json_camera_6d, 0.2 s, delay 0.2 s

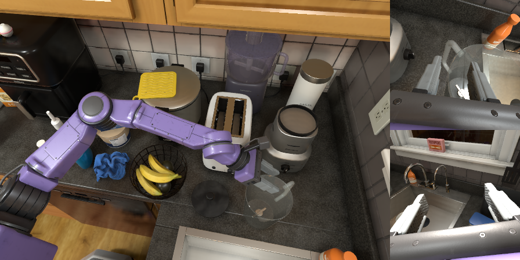R -144 632 72, 95 -13 29, 30 67 -68, 94. L 223 146 692, 79 51 33, -23 75 -62, 45. Camera 815, -4 -58 -81
{"right": {"position": [-0.144, 0.632, 0.072], "rotation": [0.109, -0.735, -0.669, 0.299, 0.666, -0.683], "gripper": 0.094}, "left": {"position": [0.223, 0.146, 0.692], "rotation": [0.563, -0.418, -0.713, -0.226, 0.752, -0.619], "gripper": 0.045}}

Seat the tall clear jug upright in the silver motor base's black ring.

{"right": {"position": [-0.144, 0.632, 0.072], "rotation": [0.108, -0.735, -0.669, 0.299, 0.666, -0.683], "gripper": 0.094}, "left": {"position": [0.226, 0.149, 0.697], "rotation": [0.562, -0.418, -0.713, -0.226, 0.752, -0.619], "gripper": 0.045}}
